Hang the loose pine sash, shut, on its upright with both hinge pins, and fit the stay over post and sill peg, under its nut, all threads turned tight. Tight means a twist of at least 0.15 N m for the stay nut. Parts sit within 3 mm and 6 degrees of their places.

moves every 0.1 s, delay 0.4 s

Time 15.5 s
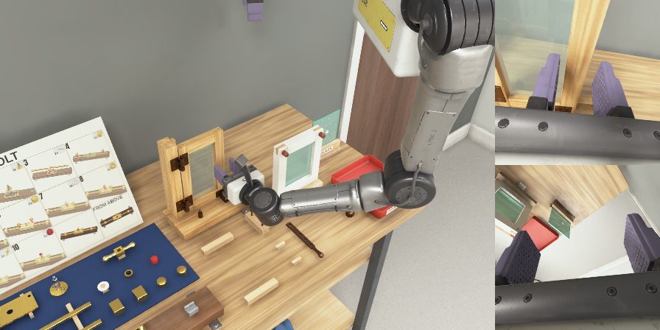C541 R504639568500600500487500599094e501531514 L487711490439502579579501561037e587676443

L534529469488500490500
L523523475491500493500
L514516484495500496500
L506508492
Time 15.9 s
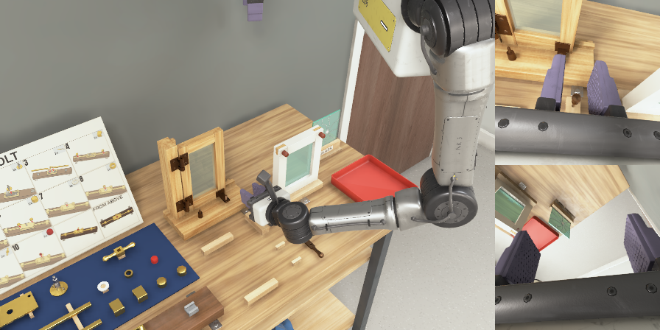C541 R504639568500600500488500599094e501531514 L504720474441525577579500561027e603675429

L502503497
hold
L500500500499500500500
hold
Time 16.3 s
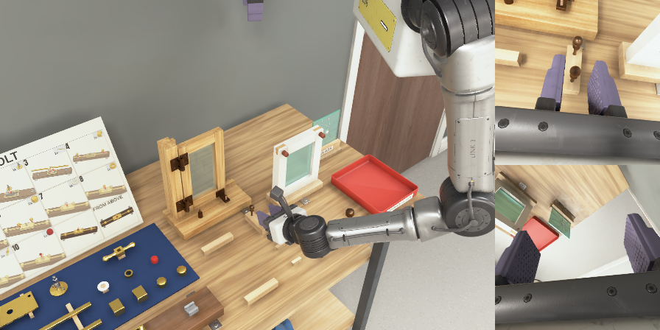C541 R504639568500600500488500599094e501531514 L513728465444539573579500561027e610673421

L500500501500500500500
hold
hold
L497506503500500500496
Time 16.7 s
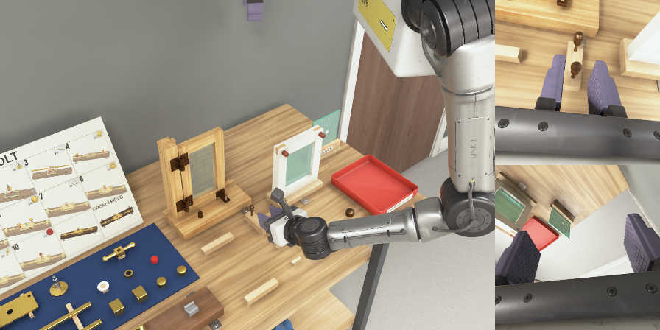C541 R504639568500600500488500599094e501531514 L513729465444539573579500561027e611673420

L495512505
L494513507
L496510505
L498508504
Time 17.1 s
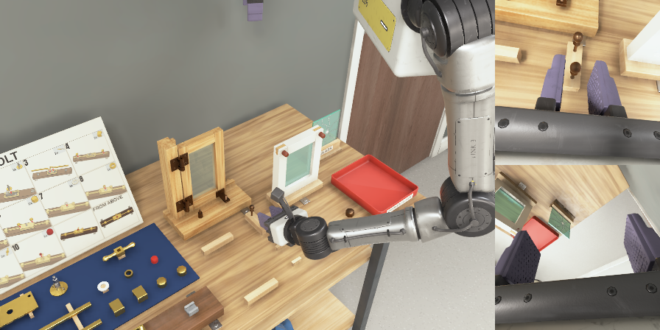C541 R504639568500600500488500599094e501531514 L513729465444539573579500561027e611673421

L498507503
hold
L499501500
hold
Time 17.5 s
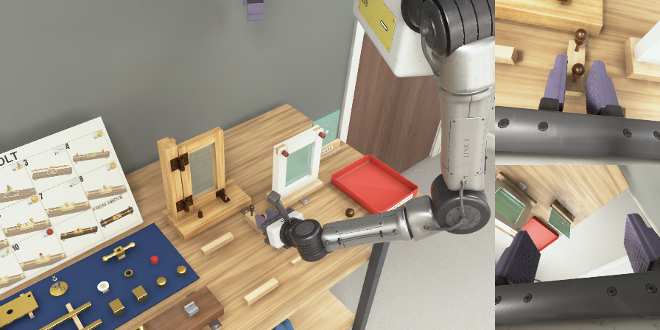C541 R504639568500600500488500599094e501531514 L511734467444539573579500561023e607674423

L500500500500500500486
hold
hold
hold
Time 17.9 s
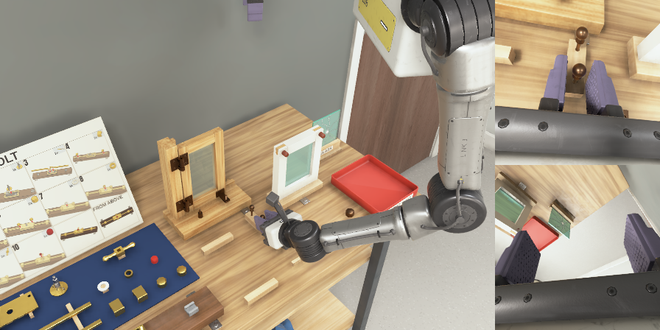C541 R504639568500600500487500599094e501531514 L510735468444539573579500561023e606674425

hold
hold
hold
hold
L500490500
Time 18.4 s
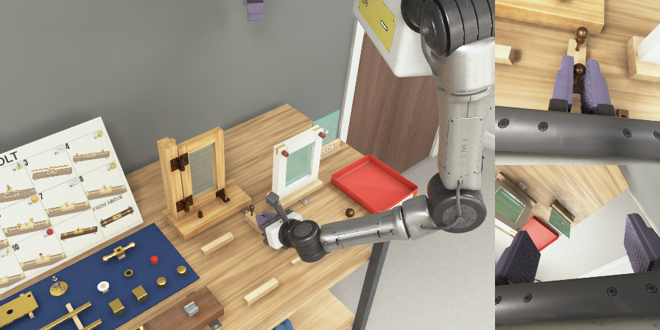C541 R504639568500600500488500599094e501531514 L510735468444539573579500561012e606674424

L499480500
L492474501
L482471503
L470465505
L463459505
L461454505e476505501
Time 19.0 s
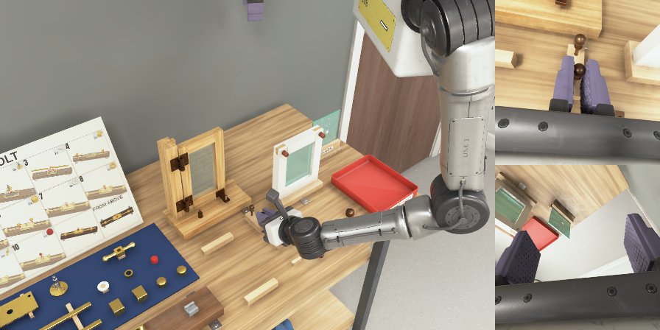C541 R504639568500600500488500599094e501531514 L510731468444539573579500561011e607674423

L462451506
L464450506
L464450505
L463451505
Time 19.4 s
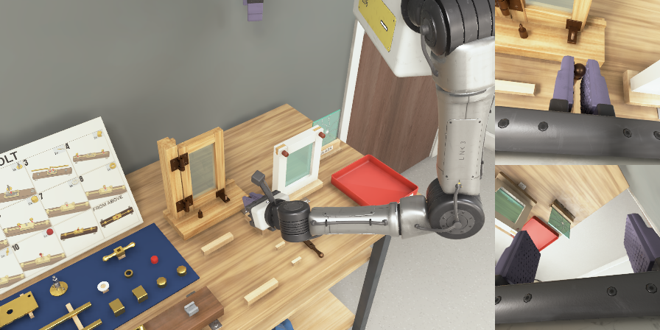C541 R504639568500600500488500599094e501531514 L500717469444539573579500561011e602675420

L461454505
L458459504
L459465504
L466474503
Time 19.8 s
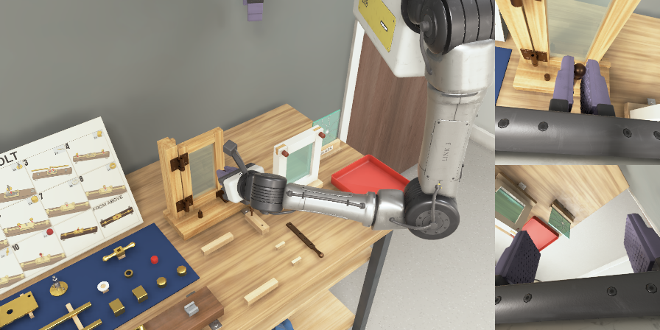C541 R504639568500600500488500599094e501531514 L485697471444539573579500561011e591676422

L476483502
L487493501
L495500500
L500504500
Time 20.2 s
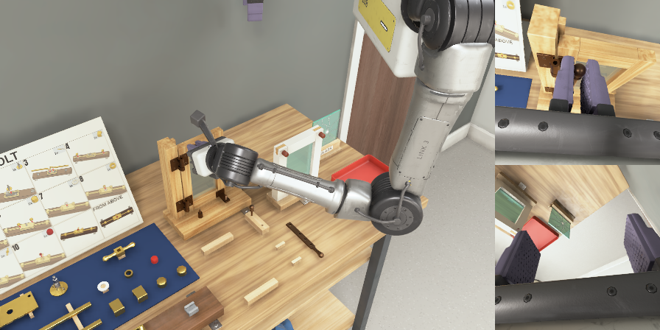C541 R504639568500600500488500599094e501531514 L470681473444539573579500561011e573676425

L501504500
L500503500
hold
hold
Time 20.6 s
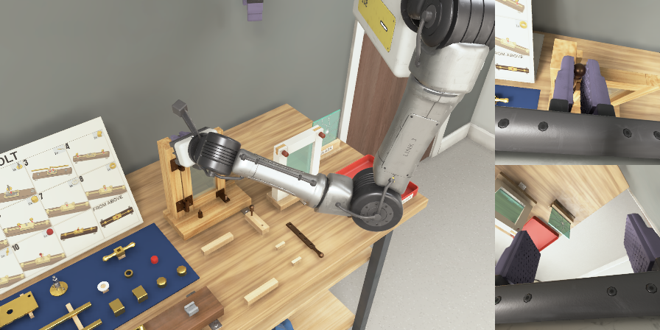C541 R504639568500600500488500599094e501531514 L461676474444539573579500561011e566675426

hold
L500502500
L499505501499500501500
L499507501
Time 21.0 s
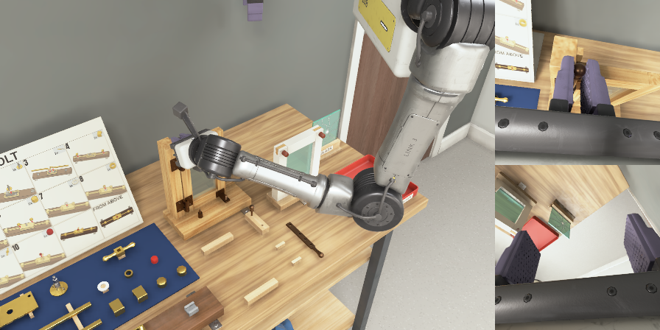C541 R504639568500600500488500599094e501531514 L461677474444539573579500561011e566675426

L500507501
hold
hold
hold
L500504499
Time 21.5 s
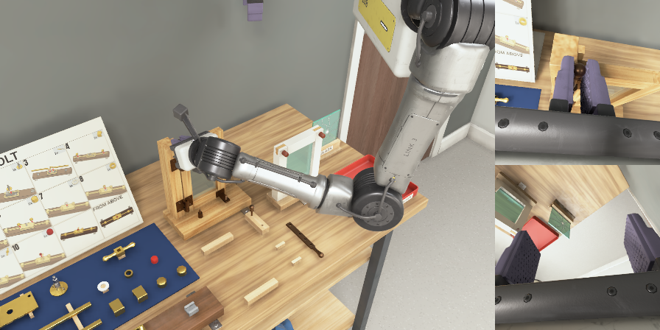C541 R504639568500600500488500599094e501531514 L461679474443539573579501561011e566675426

L500508499
L500512500
L500513500
L500514500
L500513500500500500513
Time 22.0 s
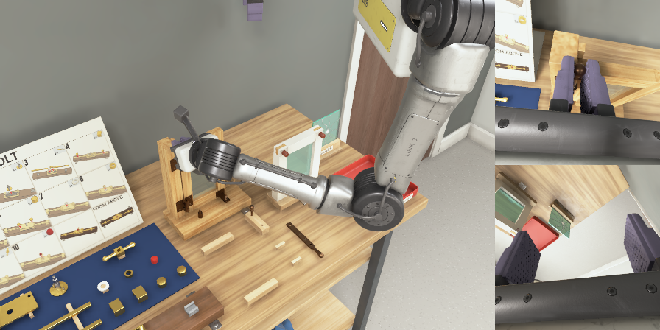C541 R504639568500600500488500599094e501531514 L461680474443539573579501561011e567675426

L500508500
hold
hold
hold
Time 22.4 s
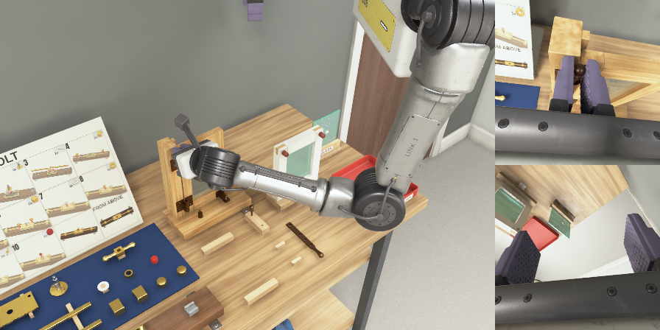C541 R504639568500600500488500599094e501531514 L461685474443539573579501561011e568675426

hold
hold
hold
L506500492
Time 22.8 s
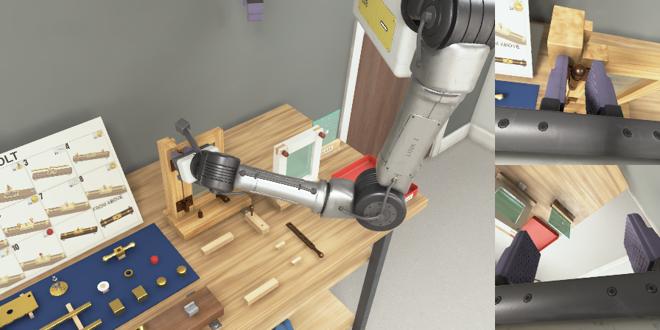C541 R504639568500600500488500599094e501531514 L461687474444539573579501561025e568675426

L513502485
L520511484
L525520491500500500503
L532531496
L539539497501500499500
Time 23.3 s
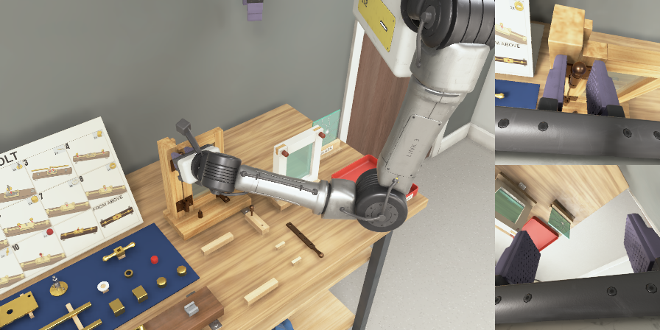C541 R504639568500600500488500599094e501531514 L463687472443539573579501561025e568675426

L544543499
L545542501
L546541504
L546540506
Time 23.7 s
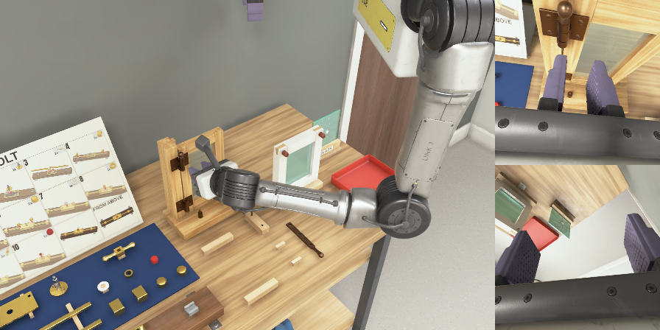C541 R504639568500600500488500599094e501531514 L474697468443539573579501561025e579676422

L542538509
L534535511
L523527510
L514519508
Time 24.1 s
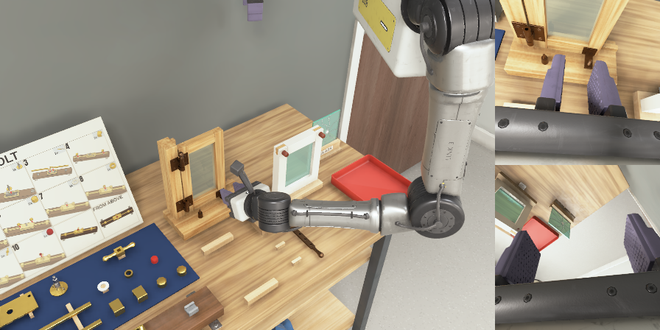C541 R504639568500600500488500599094e501531514 L493714469444539573579500561028e595676422

L506510504
hold
hold
hold
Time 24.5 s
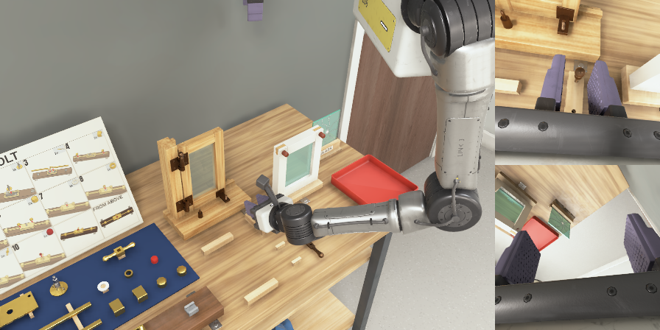C541 R504639568500600500488500599094e501531514 L505727473444539573579500561028e604675426

hold
L497506503500500500496
L495512505
L494513507
L496510505
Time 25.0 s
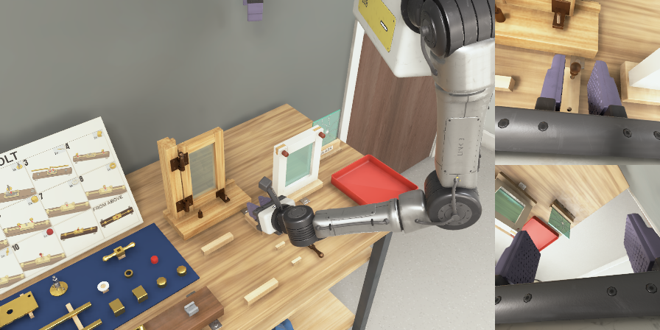C541 R504639568500600500488500599094e501531514 L506729474444539573579500561028e605675427

L498509504
L498507503
L498504502
hold
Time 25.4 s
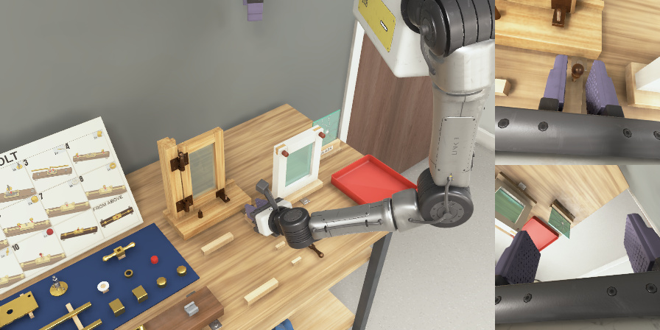C541 R504639568500600500488500599094e501531514 L504733476444539573579500561024e602676429

hold
L500500500500500500486
hold
hold
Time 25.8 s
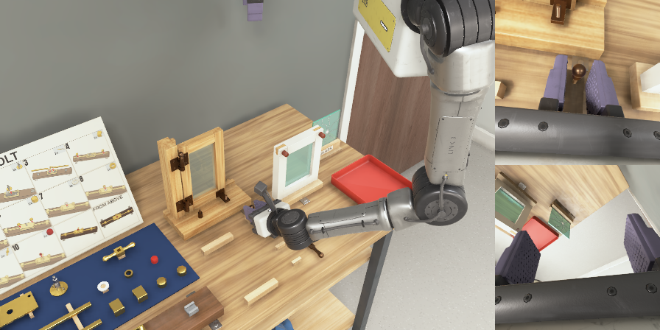C541 R504639568500600500488500599094e501531514 L504735477444539573579500561024e599676431

hold
hold
hold
hold
hold
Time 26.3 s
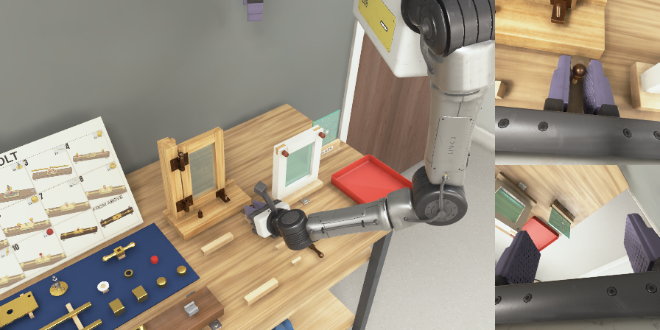C541 R504639568500600500488500599094e501531514 L504735477444539573579500561013e599676431

L500490500
L499481500
L491477499
L479479498
L463478497
L453476496
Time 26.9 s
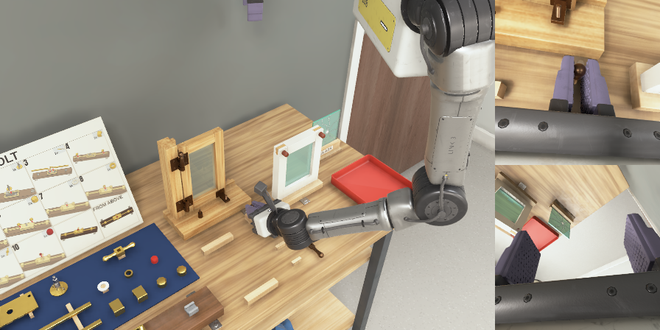C541 R504639568500600500488500599094e501531514 L504734477444539573579500561012e600676430

L447475495
L445476495
L446479497
L450481498
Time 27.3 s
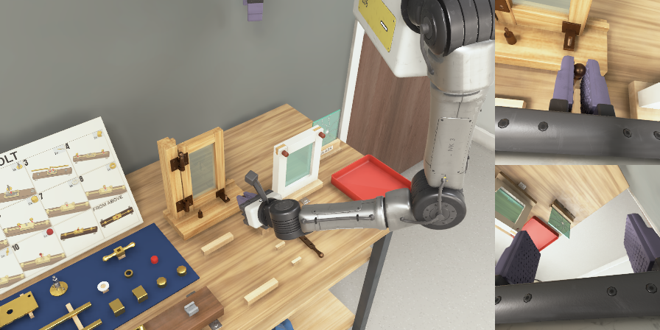C541 R504639568500600500488500599094e501531514 L496725476444539573579500561012e596676428

L462485499
L473490499
L487497499
L495501499
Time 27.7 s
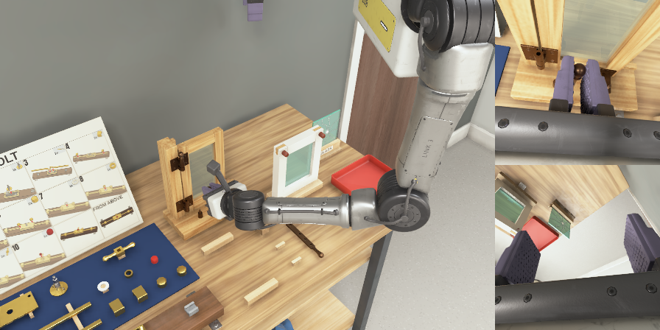C541 R504639568500600500488500599094e501531514 L474715474444539573579500561012e578677427

L500504499
L500504500
L500503500
hold
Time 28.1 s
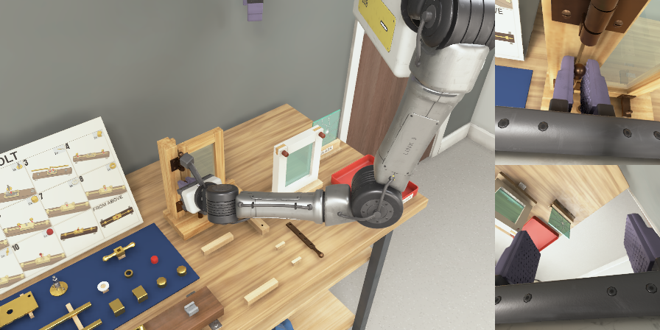C541 R504639568500600500488500599094e501531514 L462711474444539573579500561012e566675428

hold
L500500500
hold
L499502501499500500500
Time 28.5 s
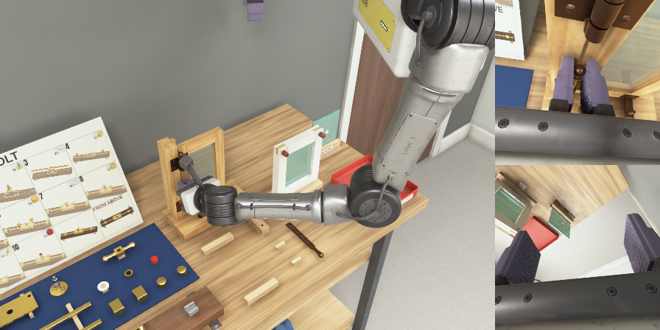C541 R504639568500600500488500599094e501531514 L461712474444539573579500561012e566675428

L499505501
L499507501499500501500
L500507500
L500504500500500500500
L500501500
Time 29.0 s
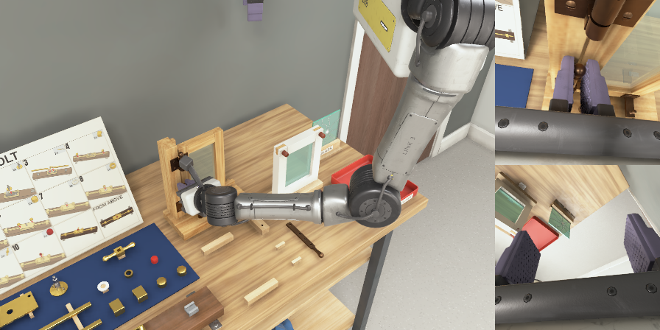C541 R504639568500600500488500599094e501531514 L461713474444539573579501561012e566675428

hold
hold
L500504500
L500508500
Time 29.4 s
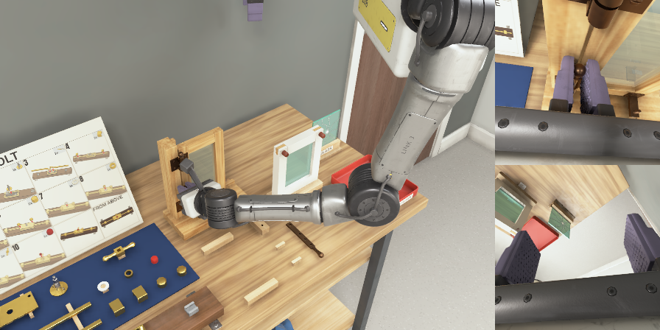C541 R504639568500600500488500599094e501531514 L461715474443539573579501561012e565675429

L500512500
L500513500
L500514500
L500513500500500500513
L500508500
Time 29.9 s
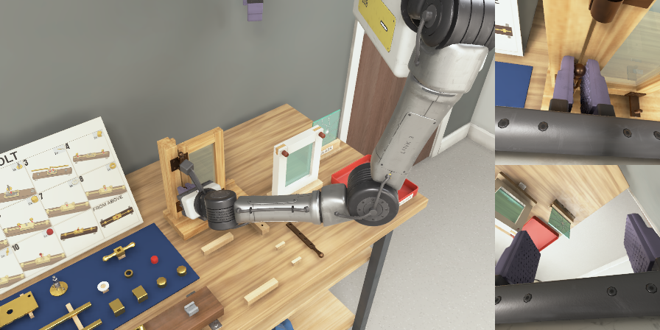C541 R504639568500600500488500599094e501531514 L461717474443539573579501561012e565675429

hold
hold
hold
hold
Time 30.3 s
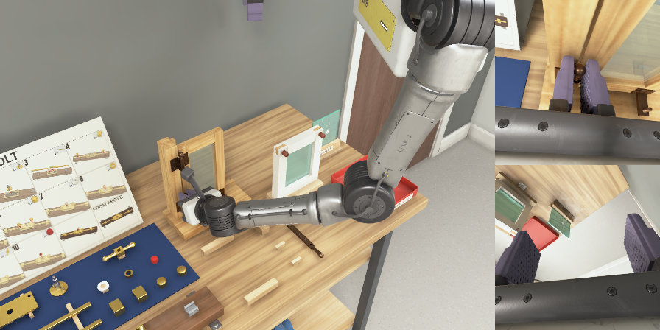C541 R504639568500600500488500599094e501531514 L461722474443539573579501561012e563674431

hold
hold
L506498492
L514496485498500499500
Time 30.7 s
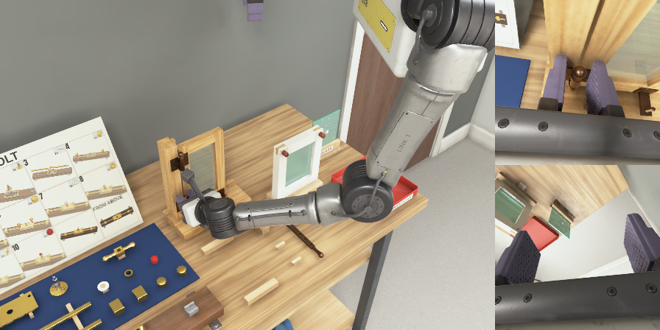C541 R504639568500600500488500599094e501531514 L461723474443539573579501561025e563674431

L526500483492500495500
L536504490486501490497
L548509494481501486500
L556512494479501485500
L561514493478500484500
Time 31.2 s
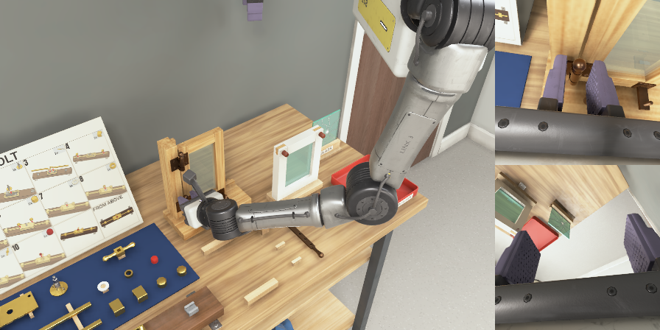C541 R504639568500600500488500599094e501531514 L464722471444540572579501561025e566675429

L562514493477500484500
L562512492477500484500e538498504
L562512492476501483500e534497505
L562511491476501482500e531496507
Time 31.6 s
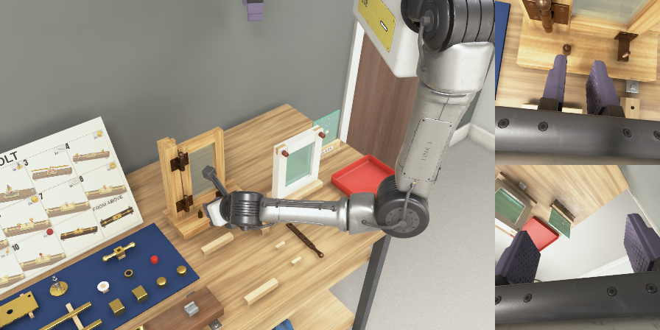C541 R504639568500600500488500599094e501531514 L482725468454565560580502560022e581676423

L562510492476500482500e528496509
L558509491477500484500e525496508
L551509492480501486500e520496507
L538507494486501489500
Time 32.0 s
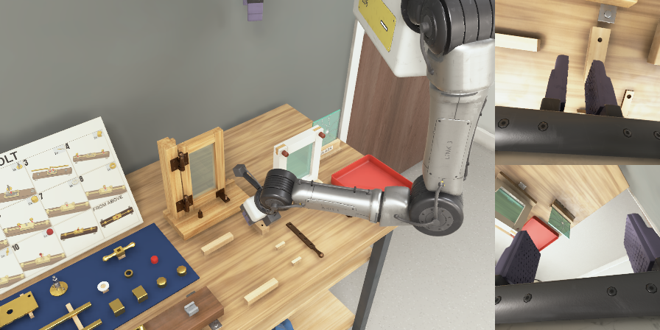C541 R504639568500600500488500599094e501531514 L507730464471589534581503559022e598676424

L525505497491501492500
L512502498
hold
L500500500
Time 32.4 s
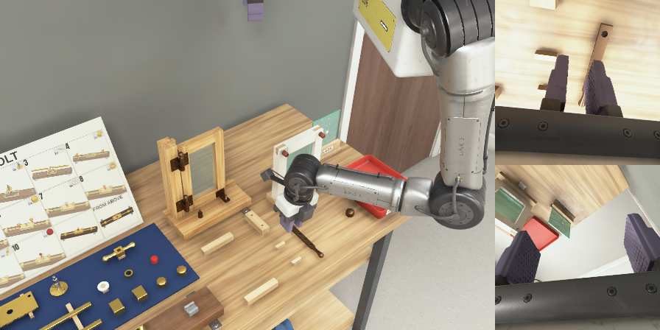C541 R504639568500600500488500599094e501531514 L529733461490599507582504558022e609674427

hold
hold
hold
L500510500
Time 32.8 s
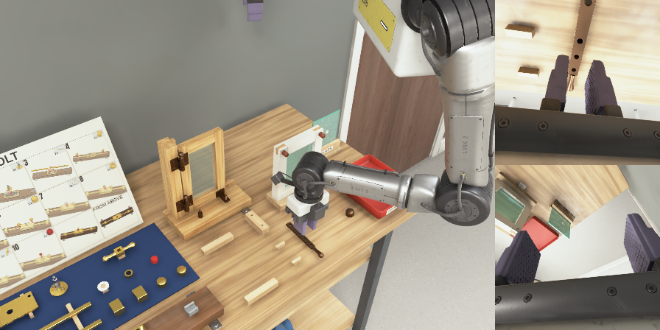C541 R504639568500600500488500599094e501531514 L538735460499600496582503557022e611673428

L500518500
L500521499
L500517499
L500514499e495501498
L500510499
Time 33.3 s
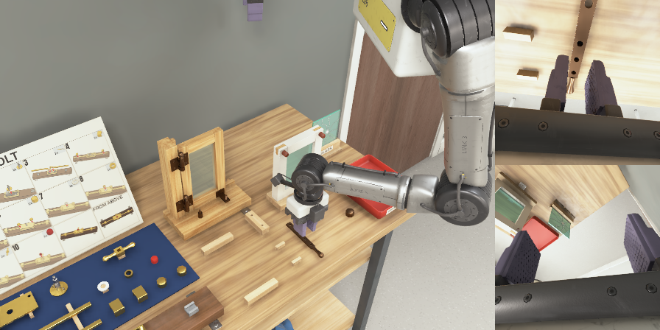C541 R504639568500600500488500599094e501531514 L538737460500600496582502557022e611673428

L500505499
hold
L500500501
L500500500499500500478
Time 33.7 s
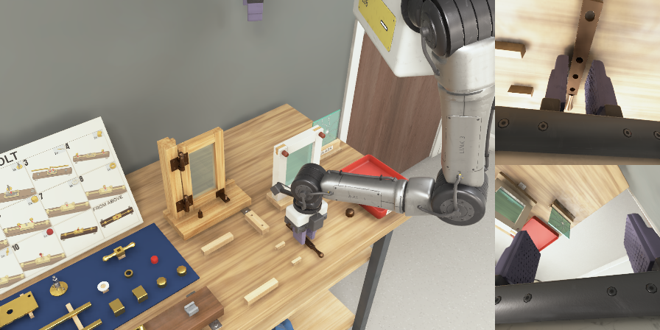C541 R504639568500600500488500599094e501531514 L538744460500600496582502557022e609674429

hold
hold
hold
hold
hold
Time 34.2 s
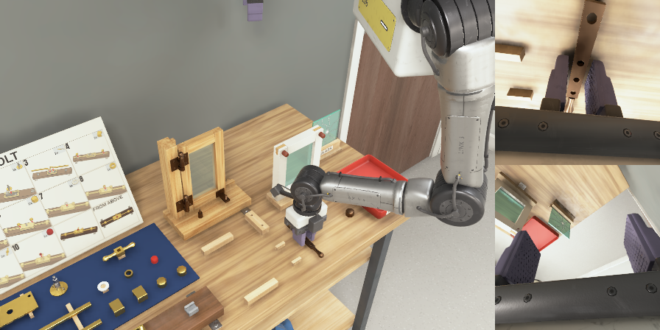C541 R504639568500600500488500599094e501531514 L538745460499600496582503557022e609674429

hold
hold
L500492500500503500500
L497485500500508500500
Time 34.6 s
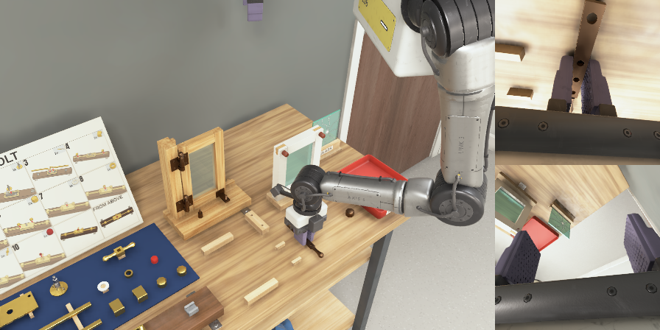C541 R504639568500600500488500599094e501531514 L538745460499600496582503557013e609674429

L489484498500517499500
L478487497500525499500
L466489495500530499500e462505476
L460491496501531499500e454504477
L460493497501532499500
